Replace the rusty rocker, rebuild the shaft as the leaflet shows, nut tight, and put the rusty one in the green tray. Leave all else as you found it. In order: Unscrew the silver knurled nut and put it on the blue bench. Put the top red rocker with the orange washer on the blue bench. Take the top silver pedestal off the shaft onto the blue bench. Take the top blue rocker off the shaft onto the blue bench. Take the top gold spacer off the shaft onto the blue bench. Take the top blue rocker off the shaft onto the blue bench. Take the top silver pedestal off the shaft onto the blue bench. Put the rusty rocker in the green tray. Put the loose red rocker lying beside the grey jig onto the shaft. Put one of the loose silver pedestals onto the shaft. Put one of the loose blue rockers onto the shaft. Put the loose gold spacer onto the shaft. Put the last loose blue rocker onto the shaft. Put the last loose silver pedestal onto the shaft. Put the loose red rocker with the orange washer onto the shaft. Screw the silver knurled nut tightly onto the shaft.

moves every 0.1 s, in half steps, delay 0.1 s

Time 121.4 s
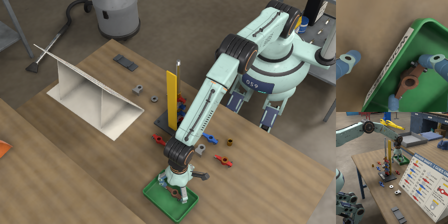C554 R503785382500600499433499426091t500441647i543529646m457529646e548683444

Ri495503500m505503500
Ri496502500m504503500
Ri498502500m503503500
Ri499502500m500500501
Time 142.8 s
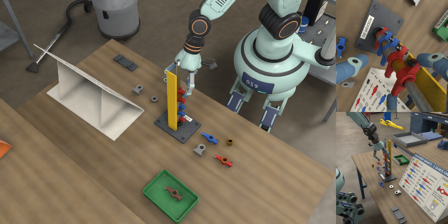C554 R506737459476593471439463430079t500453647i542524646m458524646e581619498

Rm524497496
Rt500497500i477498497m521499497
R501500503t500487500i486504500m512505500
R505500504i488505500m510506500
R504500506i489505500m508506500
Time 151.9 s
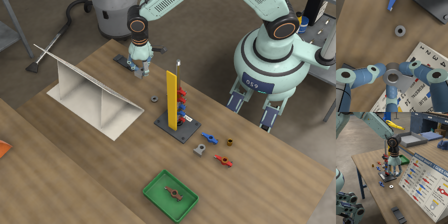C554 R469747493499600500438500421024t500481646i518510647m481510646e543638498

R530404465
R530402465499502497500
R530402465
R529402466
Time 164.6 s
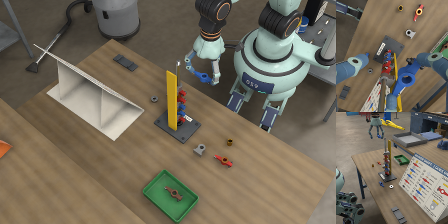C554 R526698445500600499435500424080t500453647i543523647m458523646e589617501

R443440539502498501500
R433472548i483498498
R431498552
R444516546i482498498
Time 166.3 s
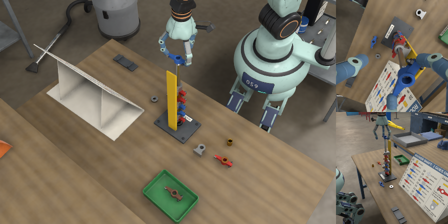C554 R506695459500600500435500424080t500453647i542524647m457524647e582619498

R502538501497500503500i479497497
R502540501493500506500m521497497
R502542501486500514500
R501542503480500518500i479497496m521497496
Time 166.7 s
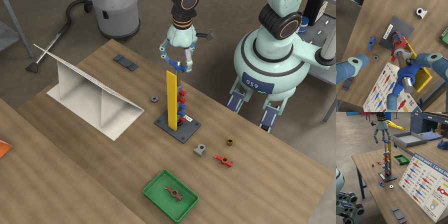C554 R506704459498600498435497424080t500453647i542523647m458524647e582619498

R503544503475500520500i478498496
R502546501474502522500m522497496
R502544501476502521500
R501542503480500518500
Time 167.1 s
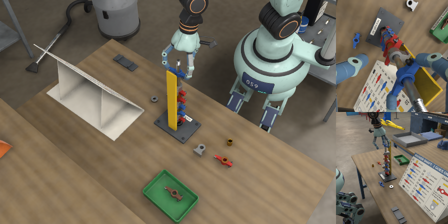C554 R506714459485597481437475427079t500453647i542523646m458523647e589617502

R499544502488500513500m523498496
R500548500i478499496
R500538500i477499496
R500524500
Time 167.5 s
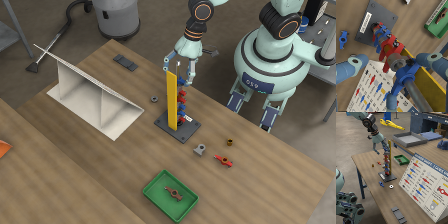C554 R506723459476593472439463430079t500453647i542523646m458523647e589617502

R500512500m523498496
hold
Ri476499496m524498496
hold
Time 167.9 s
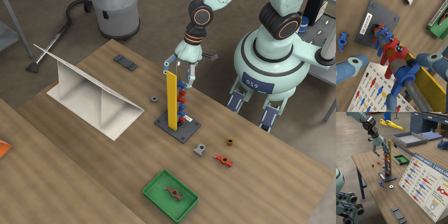C554 R506726459476593472439463430079t500453647i542523646m458524646e587618501

Rt500494500i481502498m519501497
R501500503t500487500i488506500m512505499
R504500506i490507500m510506500
R504500506i492507500m508506500
R505500504i493505499m506505500
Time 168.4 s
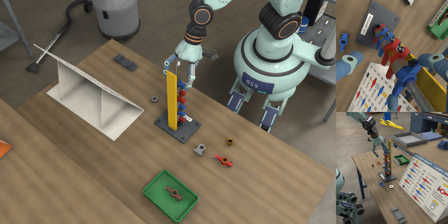C554 R507727460476593472439463430090t500442647i543528647m458527647e588618501

Ri494504499m505504499
Ri495504499m504504499
Ri496504499m503503499
Ri499501499m502503499
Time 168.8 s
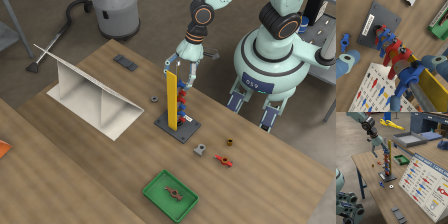C554 R507727460476593472439463430095t500440647i543532647m457532647e588617502

Ri501500500m499500500
Ri502499500m498500500
Ri503499500m496499500
Ri505498500m495498500
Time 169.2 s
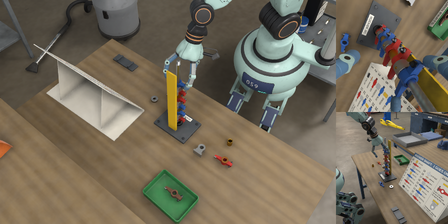C554 R507726460476593472439463430098t500440647i545533647m456533646e588617502

Ri506497500m494498500
Ri505498500m495498500
hold
hold
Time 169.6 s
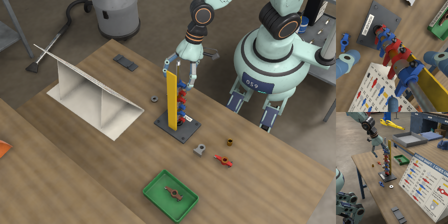C554 R507727460476593472439463430102t500440647i550530647m450531647e588617502

R504478502t500502500i500499500m501499500
R514460502501500498500t500506500i494496500m506496500
R548470505505500493500t500503500i498498500m502498500
R579500502510500491500t500504500i496498500m504497500
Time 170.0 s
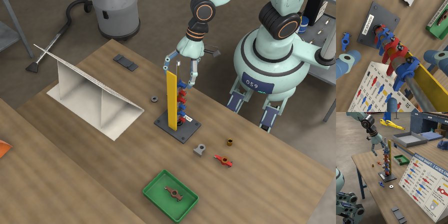C554 R509722461476593472439463430100t500442647i550529647m450529646e592617503

R589526489513498490500t500499500i501501500m499501500
R583546471513498488500
R567560458513498488500m498501500
R555568449511498489500
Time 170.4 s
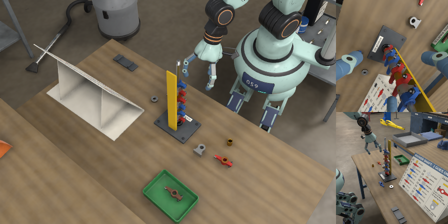C554 R527727459483596480437474427095t500444647i548528647m452528647e598616507

R551574443511500489500
R548574442509500489500
R548574442508498490500
R548574442508498490500
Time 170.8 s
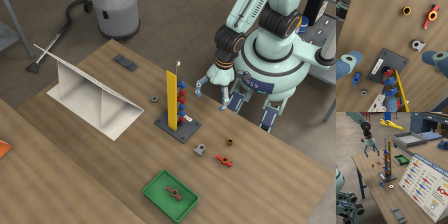C554 R538742447490599489436485424097t500443647i549529647m451528647e587618498

R547572444508500490500
R547574444508500490500
R541576448507500492500
R535578456507500492500
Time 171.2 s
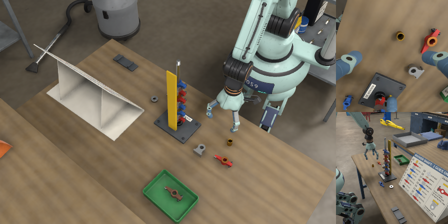C554 R549758435496600496436495423097t500443647i549529647m451528647e578626481

R522570472
R512562487
R503536497
hold
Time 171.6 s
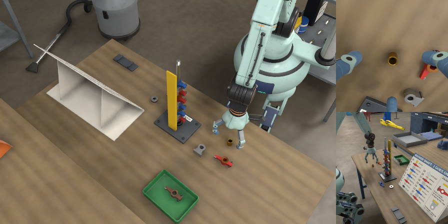C554 R554774429500600500436500423097t500443647i549529647m451528646e573635466

R499500502
hold
R500502500t500506500i495497500m505497500
R498508499t500512500i490494500m511494500
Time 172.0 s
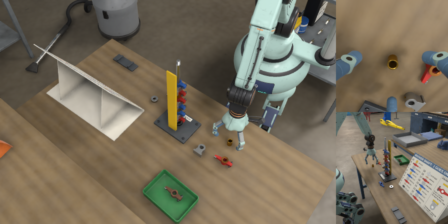C554 R554775429500600500436500423097t500443647i549529647m451528646e573636466

R497516501i490494500
R499520502t500510500i490494500m511494500
R500520500t500511500i490494500m510494500
R500520500500498500500t500512500i490494500m510494500
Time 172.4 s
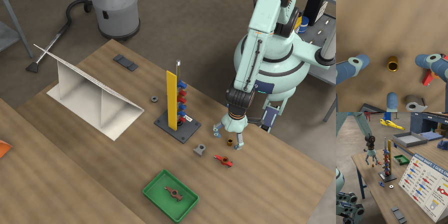C554 R554778429500600500436500423073t500455647i539523647m461522647e571638464

R500518500t500513500i489494500m510494500
R500520500t500502500i496497500m504498500
R500518500t500505498i494496498m506497498
R500510500t500504500i496497500m504498500
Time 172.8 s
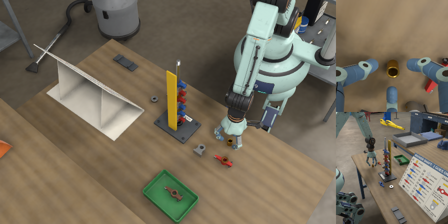C554 R554782429500600500437500423048t500469647i528516647m472516647e570641461

Rt500505499i497498499m503498499
Rt500506499i494497499m505497499
Rt500501500i499500500m501500500
Rt500503501i498499501m502499501
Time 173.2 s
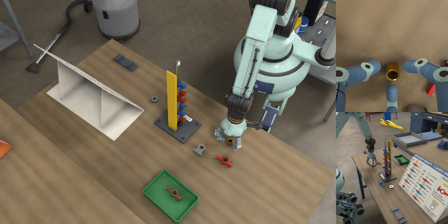C554 R554784429500600500437500423038t500473646i524514646m476514646e569642460

Rt500503501i498499501m502499501
Rt500504501
Rt500505500i496498500m504498500
Rt500505500i496498500m504498500
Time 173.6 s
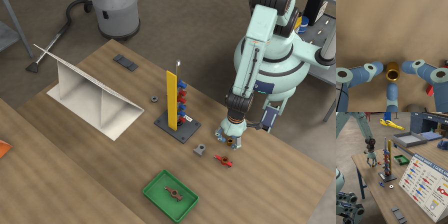C554 R554784429500600500437500423032t500477647i521512647m479513646e569642460

Rt500506499i496498500m504498500
Rt500506500i496497500m504498500
Rt500505500i496497500m504497500
Rt500505500i496497500m504497500
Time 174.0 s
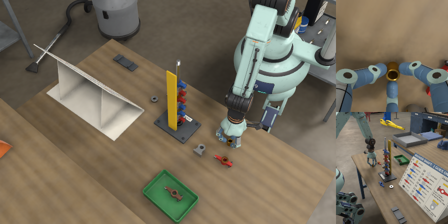C554 R554784429500600500437500423021t500483646i517510647m483510646e569642460

Rt500501500i499500500m504497500
Rt500503498i496498498m503498498
Rt500506496i492495495m507496495
R500502500t500508496i490494495m509495495
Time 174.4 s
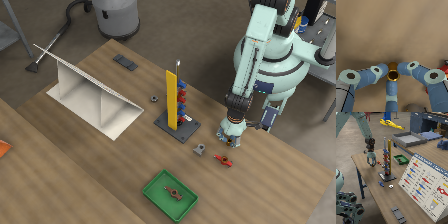C554 R554784429500600500437500423017t500486647i516509647m485509647e569642460

hold
Ri490495495
hold
Rm510495495
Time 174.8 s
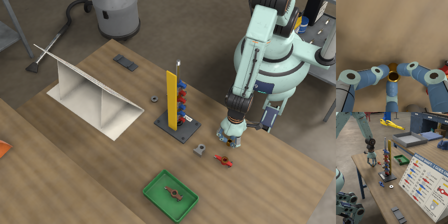C554 R554784429500600500437500423015t500487646i515508646m485509646e569642460

R500498500t500507497i490494495
R500490500
R500480500
R500462500i489494495
R500448500
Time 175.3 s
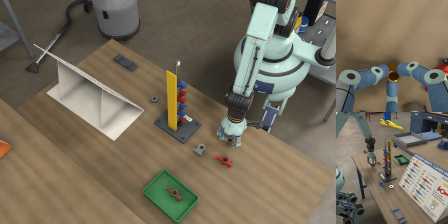C554 R554782429500600500437500423015t500487646i515508646m485509646e570640461

R500448500
R500456500
R500474500
hold
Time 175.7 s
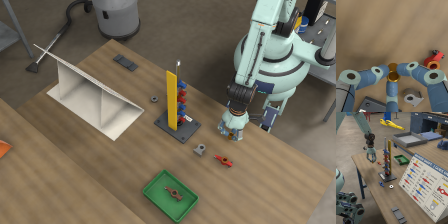C554 R554771429500600500437499423015t500487646i515508646m485509646e574634468

hold
hold
R490472504
R481442509
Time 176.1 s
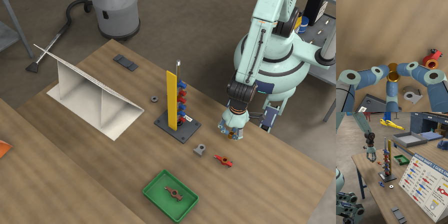C554 R554770429500600500437500423015t500487646i515508646m485509646e574633469

R472420515
R467410517
R467406517
R467406517
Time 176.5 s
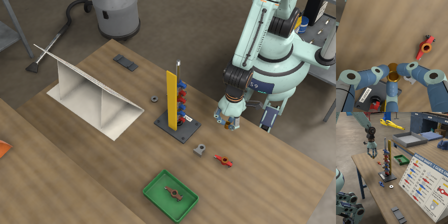C554 R548754432500600499437499423015t500487646i515508646m485509646e578626481

R465404516
R465404516
R465404516
R465404516i489495494m511496495
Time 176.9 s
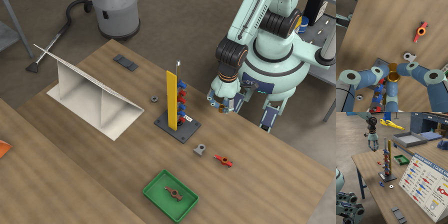C554 R541733436500600499437499423015t500487646i515508646m485509646e584620492

R465404516
R465404516
R465406516
R465404516
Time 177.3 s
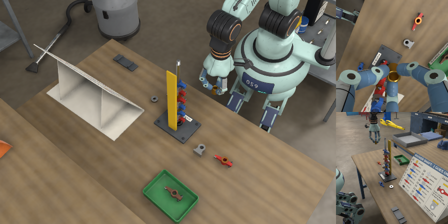C554 R534712439500600499437499423015t500487646i515508646m485509646e588618499

R462408519
R457416521
R443434528
R432454535
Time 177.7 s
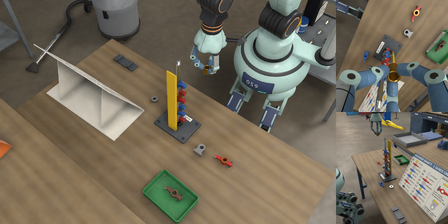C554 R526691444500600499437499423015t500487646i515508646m485509646e590617501

R428482539
R425502541
R439516533
R455522525i488496495m511495495
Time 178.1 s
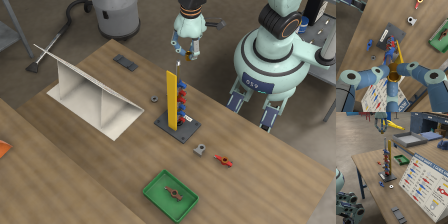C554 R510686452500600500436500423015t500487646i515508646m485509646e583619498

R478516512
R492506503
R500500500
hold
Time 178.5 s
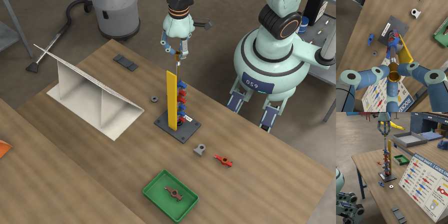C554 R504689455500600500436500423015t500487646i515509646m485509646e580620497

hold
R502508501
R502518501500502500500
R502522501
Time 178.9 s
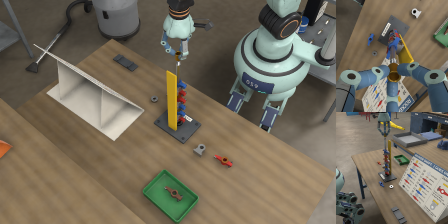C554 R504690455500600500436500423015t500487646i515509646m485509646e580620497

R500522500
R500526500
R500532500
R500544500
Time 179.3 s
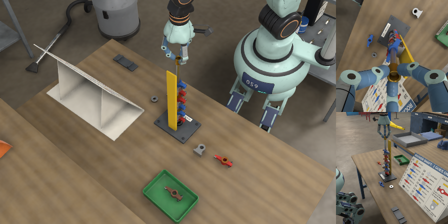C554 R504696455500600500436500423015t500487646i515509646m485509646e579620496

R500552500
R500554500
R500554500
R500554500i487495493
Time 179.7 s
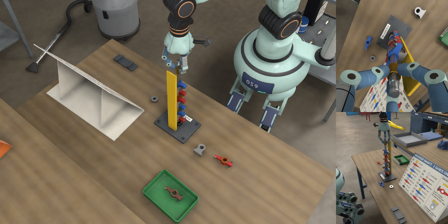C554 R504707455500600500436500423015t500487646i515509646m485509646e578621495

R500552500
R500540500
R502526501
R500512500
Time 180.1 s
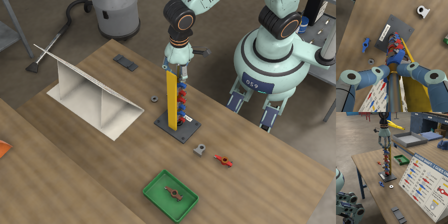C554 R504717455500600500436500423015t500487646i514509646m485509646e575622494

hold
R500502500i488496494
hold
Rt500504498i491497496m509497496
Rt500501500i497499499m503499499
R500502500501498498500t500499500i501500500m499500500
Rt500497500i503501500m497502500
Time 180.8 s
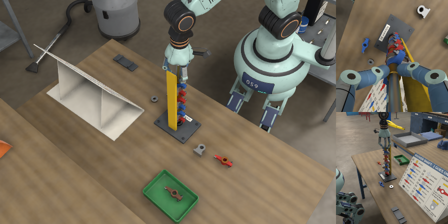C554 R504717455500600500436500423016t500487646i515509646m485509646e575622493

R500500500500500500500t500495500i504502500m496503500
Rt500480500i515509500m485509500
Rt500471500i524514500m477513500
Rt500464500i531518500m470517500
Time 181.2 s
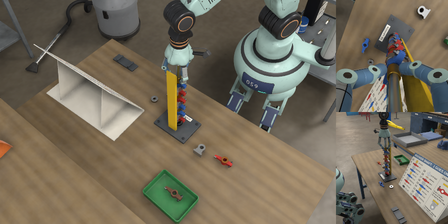C554 R504717455500600500436500423029t500480646i520511646m479512646e575622493

R499496502i521513500m479512500
R501478507t500486500i512507500
R504462517
R512472550
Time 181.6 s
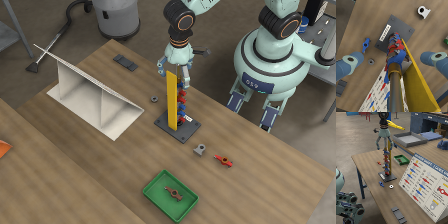C554 R504716456500600500436500423094t500445647i548528647m452528647e575622494

R518496583
R517526591
R513548583
R506572565
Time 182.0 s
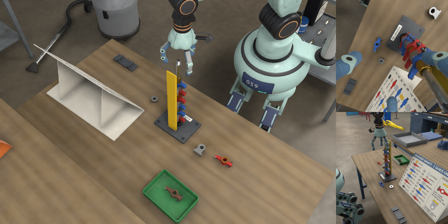C554 R507714470500600499436499423097t500443647i549528647m451529647e582619499

R497588549
R493596534
R492600529
R493600527
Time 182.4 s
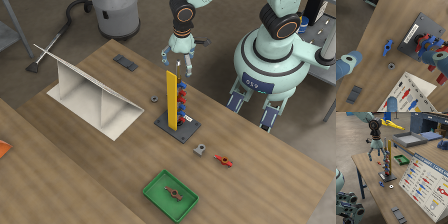C554 R507732482501600500436500423097t500443647i549528647m451529647e576621498

R491598527
R491598527
R493600527
R495596524
